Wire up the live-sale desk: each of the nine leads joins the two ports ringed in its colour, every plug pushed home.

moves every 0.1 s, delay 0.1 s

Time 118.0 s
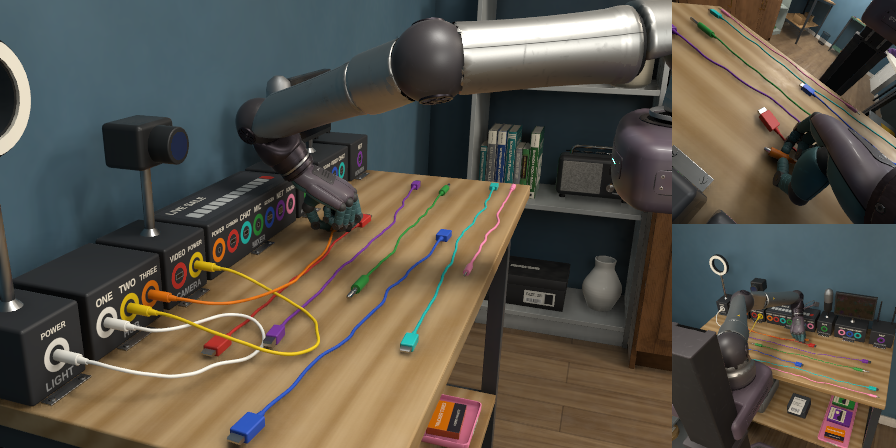C519 R504601535503598519599500485000t517534606i519554608m507544565r491541557l478541552e534522469

R502485498500497501500t502516490i504482487r499501499
R504479495500491502500t501512493i503486491m500501498r499501499l500501499
R504479494500489503500t501509495i502488493m500501499
R504485495r500502499
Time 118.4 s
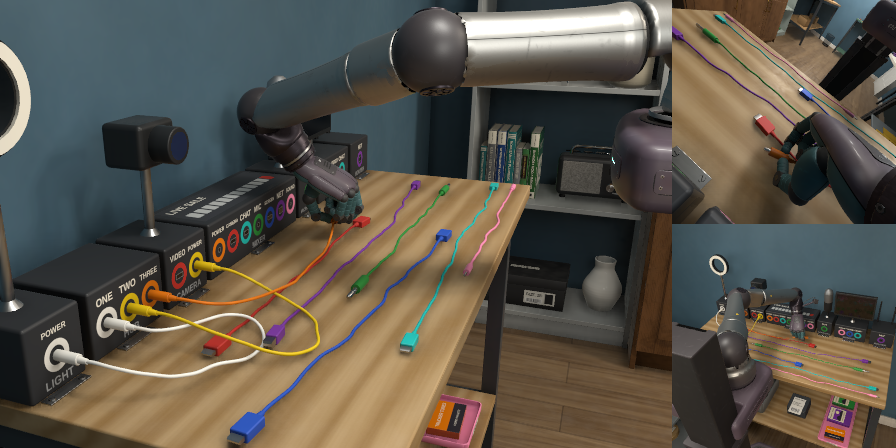C519 R504596534500598519600501490000t517534607i519554609m507545562r490542556l478542551e534519465

R503493498500496501500
hold
hold
hold
hold
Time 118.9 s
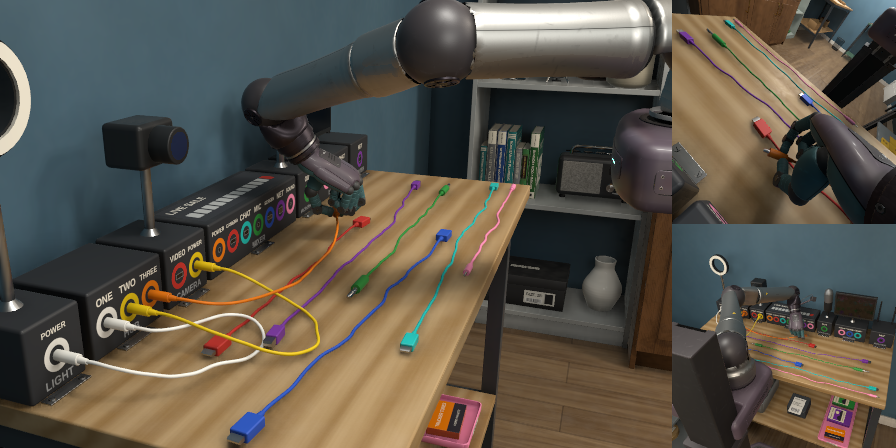C519 R505594533498598519600503496001t517534607i521554609m507546562r490543555l478543550e535516460

R507493483500488504500
R514487465499476508500
R515484445498465510500t502511494i501487492m500499501l500499500e532468410
R513486436498460511500t502513492i501485490e542468410
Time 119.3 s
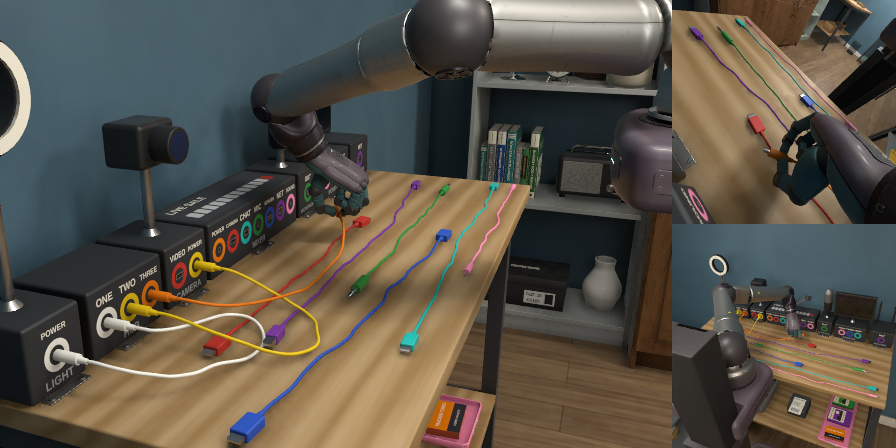C519 R507591527490598517599508511001t517534607i521554609m507546562r490543555l478543550e537512451

R503491434496459511500t502515491i502483489e545471423
R493495434495458510500t502517490i504482487e544471439
R482498437494458509500t502519488i504480485
R474501440493459509500t503521487i505479484
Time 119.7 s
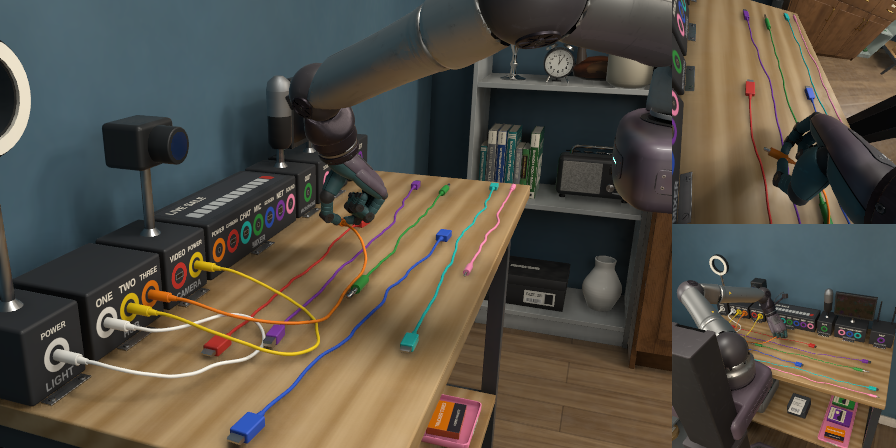C519 R506589504472596504581521555000t518534607i519554609m507545563r490544555l478542550e551502424

R466503447492460508500t502517490i504482487
R460504455491463507500t501512493i503486491m500501499l500501500
R457505466493470505500t501511494i503487492
R456505476494478503500t501513493i503485490l501500500e489500513
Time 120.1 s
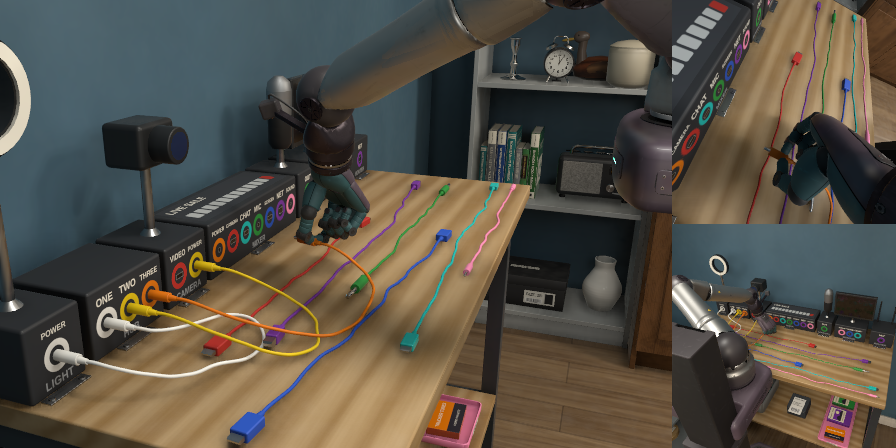C519 R494590486468593481547533582000t518534607i519554609m507545562r490544555l477542550e558492418

R455506487t502515491i504483488e484514514
R455506494498494501500t501513493i503485490
R461506501t501510494i502488492
R470504504
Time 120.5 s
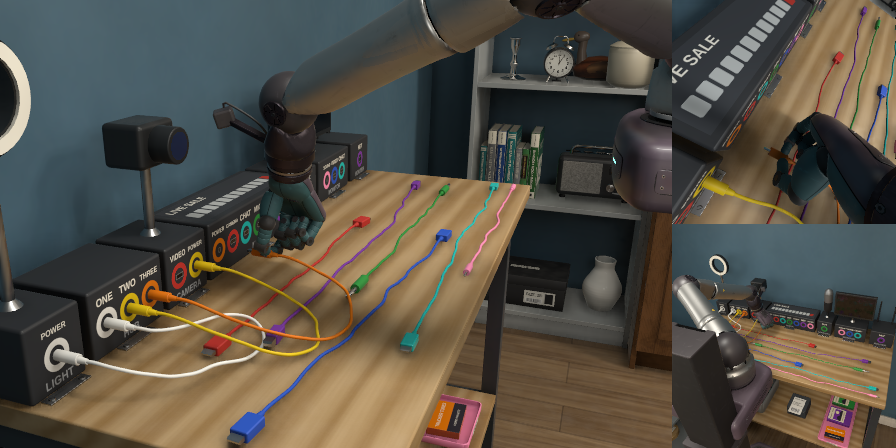C519 R479592480470591472534537586001t517534607i519554609m507546562r490544555l478542550e553495423

R482502504t501510495
Rm500499501
hold
R501499501t501510494
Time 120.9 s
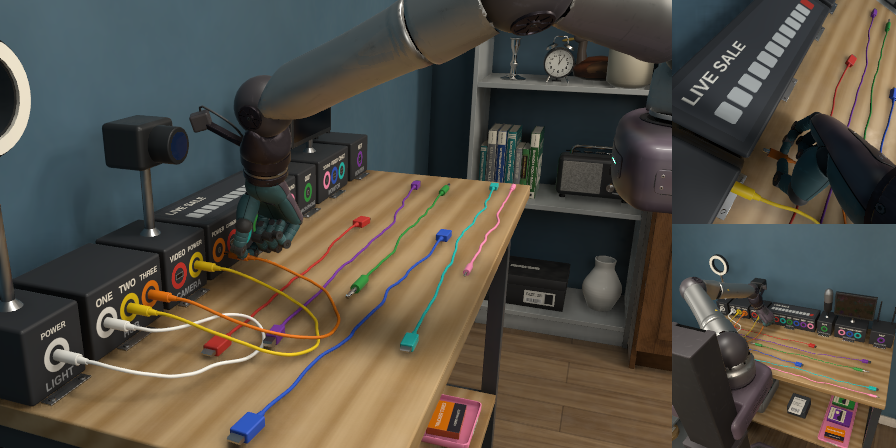C519 R472593481469591472533538586001t517534607i520554609m507545562r490544555l478542550e549499427

hold
hold
R501498503500505500500
R500497505500510499500
R499497505500511499500
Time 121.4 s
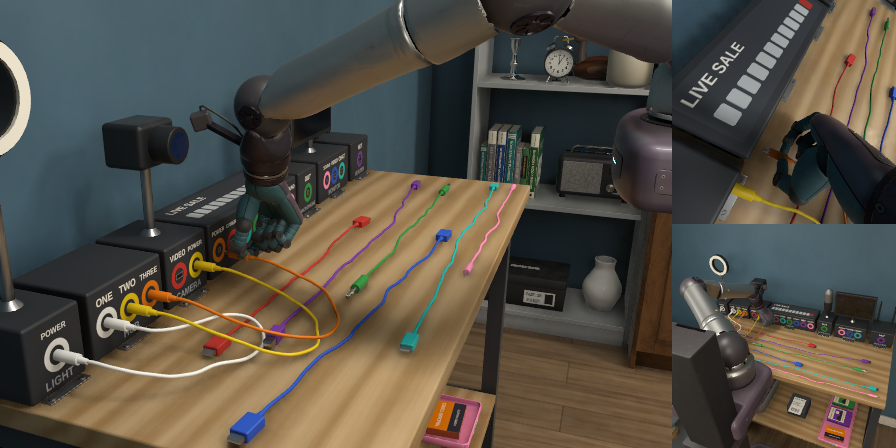C519 R472593482469591473536538586000t517534607i520554609m507545563r490544555l478542550e549499427

R498498504500508499500
R497499503
R497499503
R497499503
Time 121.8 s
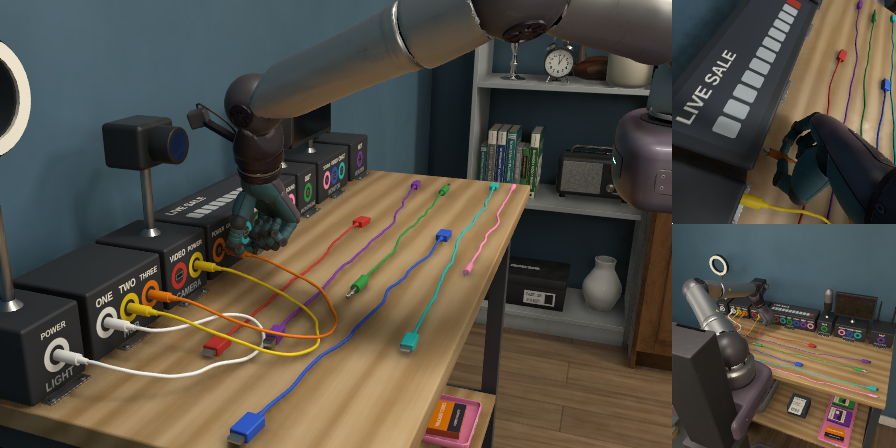C519 R471593483467591476543537582000t517534607i520554609m507545563r490544555l478542550e548501428

R497499502
R496499502
R497499502
R497499502
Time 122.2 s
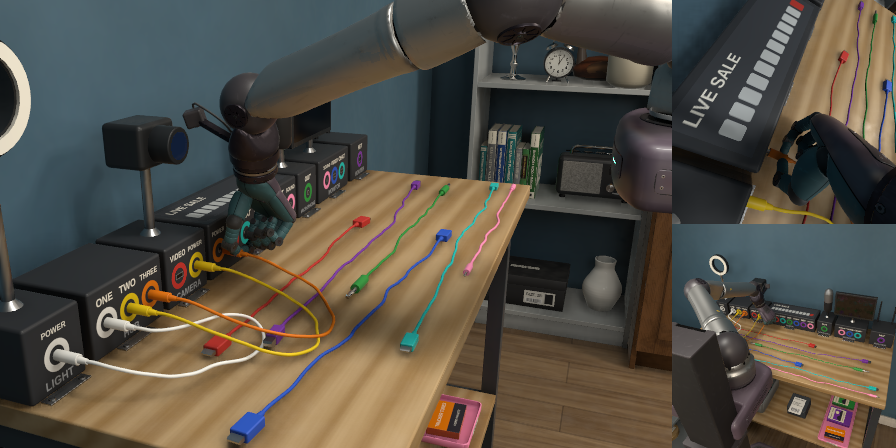C519 R470593484468591476544537582000t517534607i520554609m507545563r490544555l478542550e547501430

R496498502t502511494i501487492
Rt503513493i502485490
Rt503515491i502483488
Rt504517489i504482486
